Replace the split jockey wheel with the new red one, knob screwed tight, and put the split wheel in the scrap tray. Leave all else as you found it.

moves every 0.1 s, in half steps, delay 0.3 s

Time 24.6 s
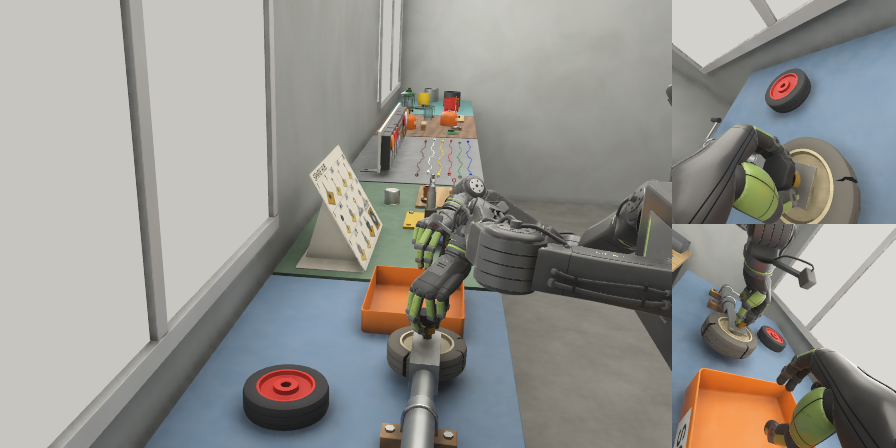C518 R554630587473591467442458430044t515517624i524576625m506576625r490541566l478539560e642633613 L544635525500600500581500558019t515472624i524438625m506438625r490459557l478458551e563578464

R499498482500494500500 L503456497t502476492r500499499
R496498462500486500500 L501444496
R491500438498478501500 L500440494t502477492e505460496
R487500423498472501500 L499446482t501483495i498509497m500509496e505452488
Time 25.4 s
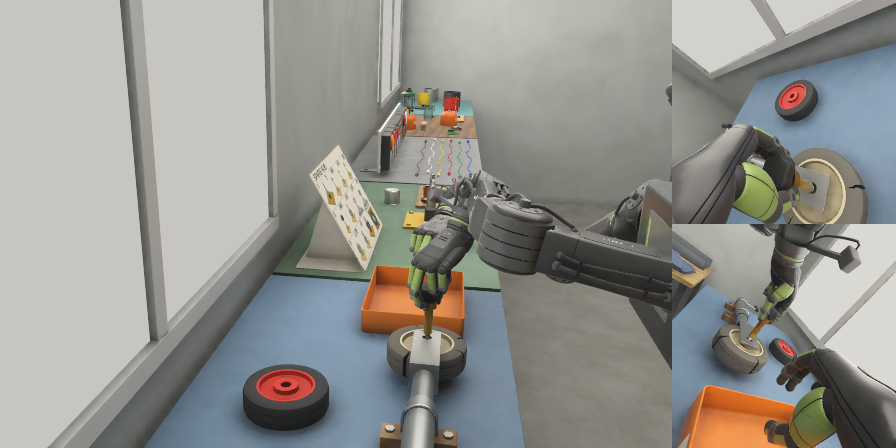C518 R551630572479590462456457421044t515517624i524576625m506576625r490541566l478539560e632634608 L543620523500600500581500558019t515472624i524438625m506437625r490457556l478458551e564566460

R488500416498472501500 L495490452i498511496m499511495e507468463
R489500428498476501500 L498494471e505482480
R493500452499482502500
R497500472501490502500 L501496498
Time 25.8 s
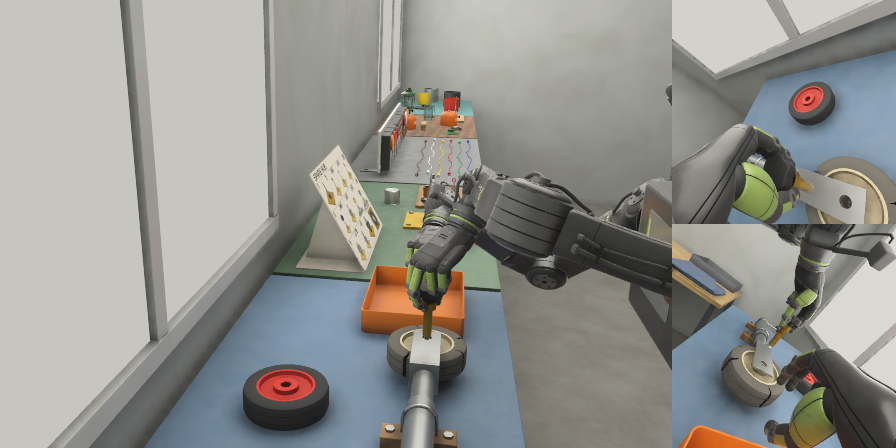C518 R549631553488589457476455414044t515517624i524576625m506576625r490541566l478539560e620635600 L541616510500600501581500558019t515472624i524438625m507437625r490457556l478458551e565557448

R501498487
R503496495500500500500
Lt502479493
R502498499
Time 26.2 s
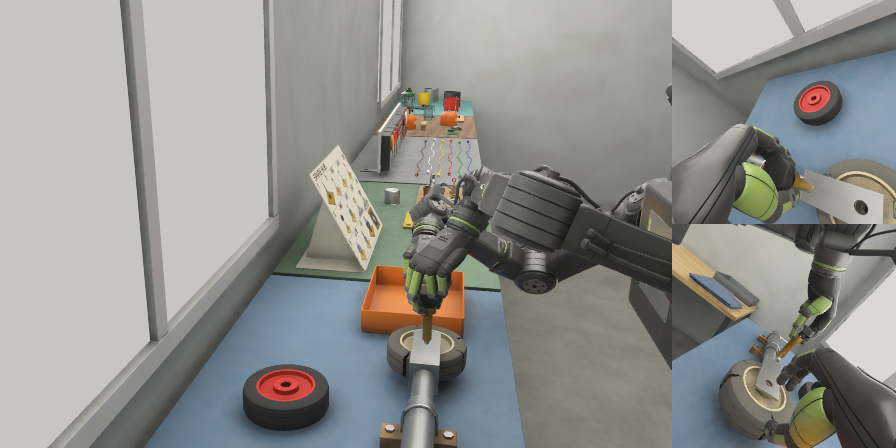C518 R547631544493589456486455412044t515517624i524576625m506576625r490541566l478539560e615635596 L541616508500600500581500558019t515472624i524438625m506437625r490457556l478458551e565556447

Re500494508
Re505478528
R501496498e509464541
Re510460543
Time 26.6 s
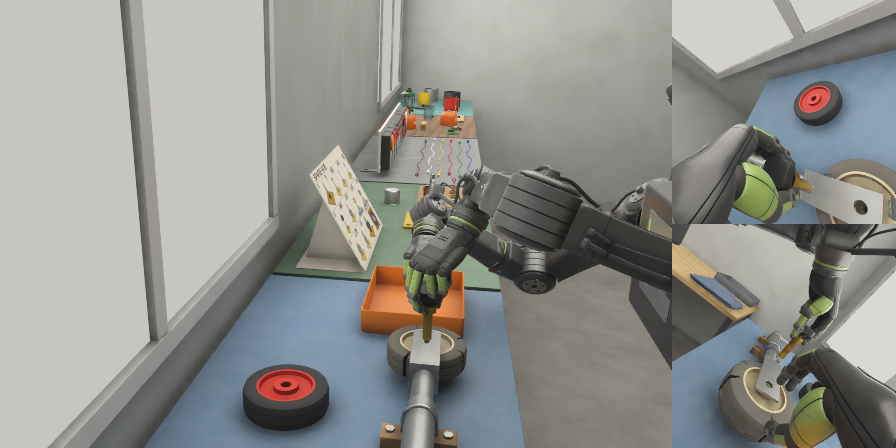C518 R547631544493589455486455412044t515517624i524576625m506576625r490541566l478539560e615634597 L541616508500600500581500558019t515472624i524438625m506437625r490457556l478458551e565556447

Re507458542
Re506456538
Re505456532
Re504464524
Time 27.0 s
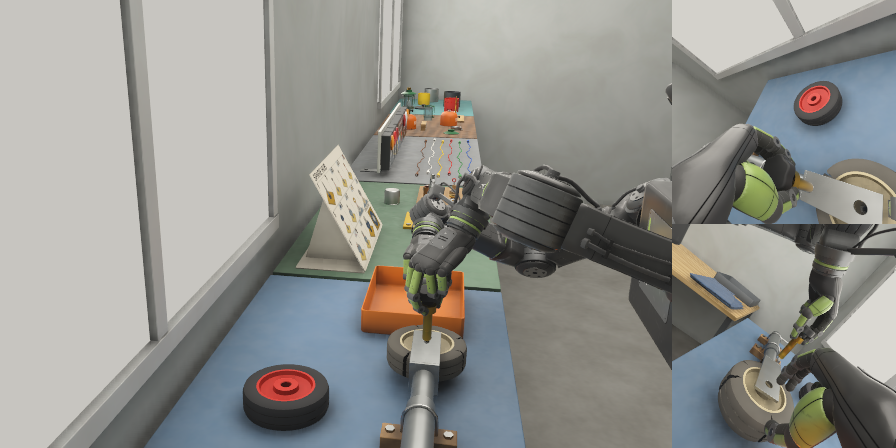C518 R547631544493589456486455412044t515517624i524576625m506576625r490541566l478539560e617626606 L541616508500600500581500558019t515472624i524438625m506437625r490457556l478458551e565556447

hold
hold
hold
R502516493496500501500
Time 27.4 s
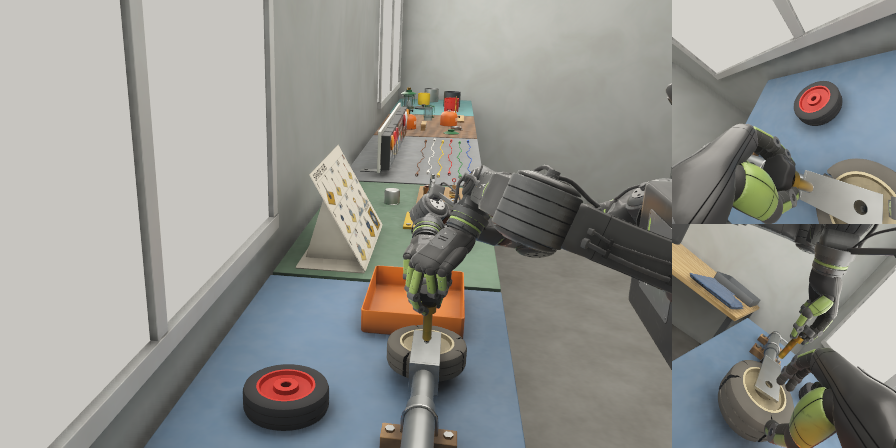C518 R547631544493589455486455412044t515517624i524576625m506576625r490541566l478539560e618619611 L541616508500600500581500558019t515472624i524438625m506437625r490457556l478458551e565556447

R503536489492500502500
R503546489490500501500
R503546489490500503500
R502536491
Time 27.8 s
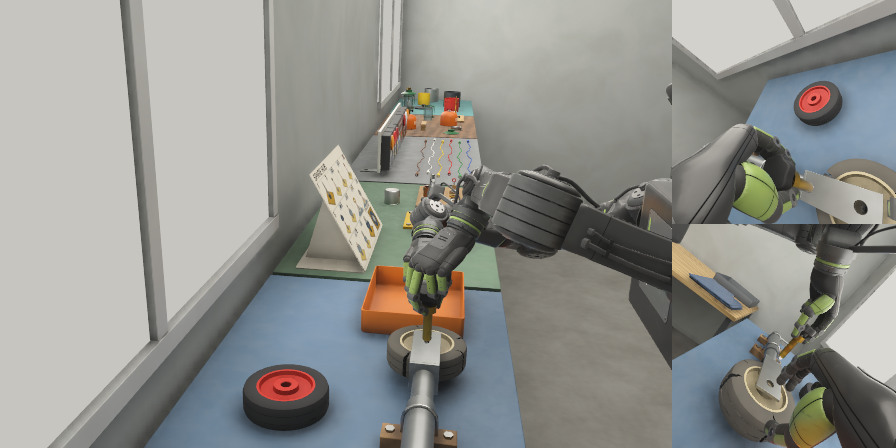C518 R547637543492587452486451414044t515517624i524576625m506576625r490541566l478539560e620622610 L541616508500600500581500558019t515472624i524438625m506437625r490457556l478458551e565556447

R501526496e503506497
R502520499
R502516501
R502510501
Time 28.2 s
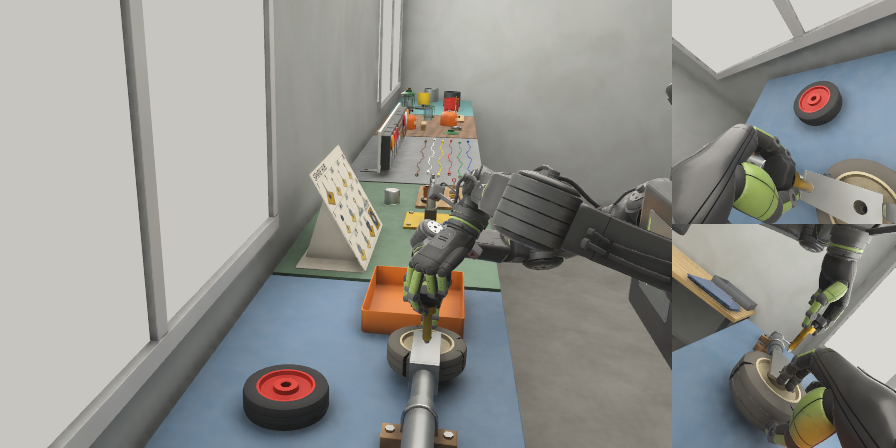C518 R547644541491586449487448416044t515517624i524576625m506576625r490541566l478539560e622626609 L541616508500600500581500558019t515472624i524438625m506437625r490457556l478458551e565556447

R503504503t500505500
R504500505i500499500
R504498505i500499500
Rt500504500i500499500
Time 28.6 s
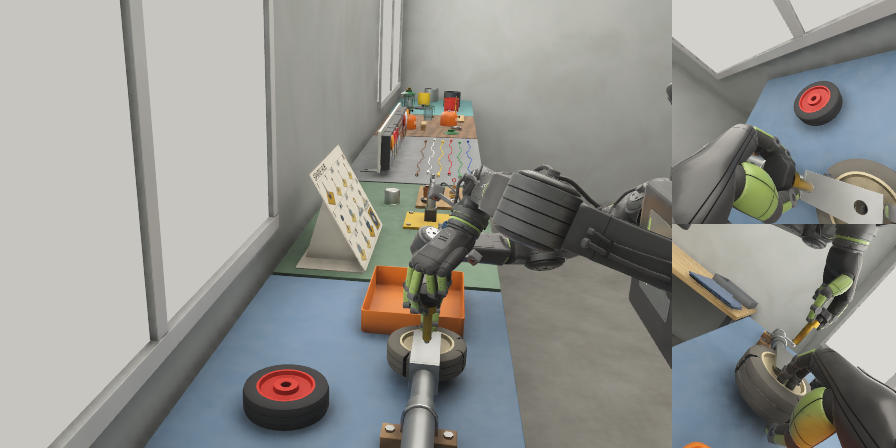C518 R547646542491586449487448416045t515518624i524578625m506577626r490541566l478539560e622627608 L541616508500600500581500558019t515472624i524438625m506437625r490457556l478458551e565556447

Ri500499500
Rt500503500
Rt500503500
R501496498
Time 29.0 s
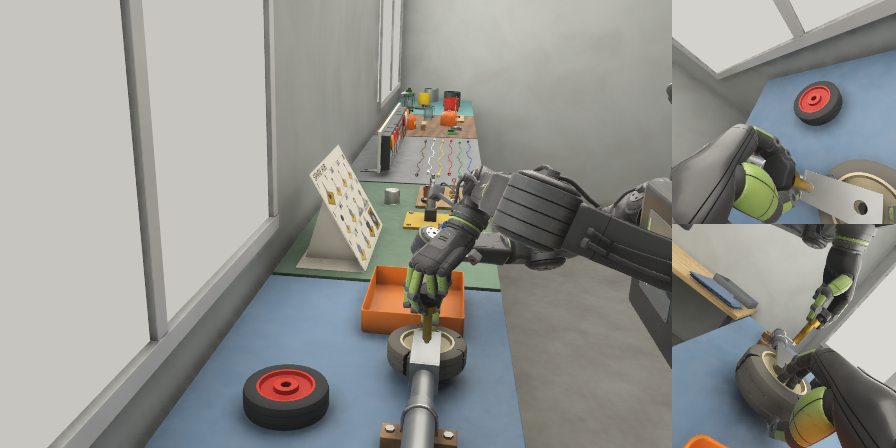C518 R548646543491586449487448415038t515525624i524578625m506578626r490541566l478539560e623626609 L541616508500600500581500558019t515472624i524438625m506437625r490457556l478458551e565556447

Rt500503500
hold
R501496498t500502500
Rt500502500
R501494498t501509497i499494499m500494498r500500499l500500499
Rt502525491i499486498m500486496r500500497l501500497
R501494498t504538482i498478495m499479493
Rt504537482m499480493r500500497
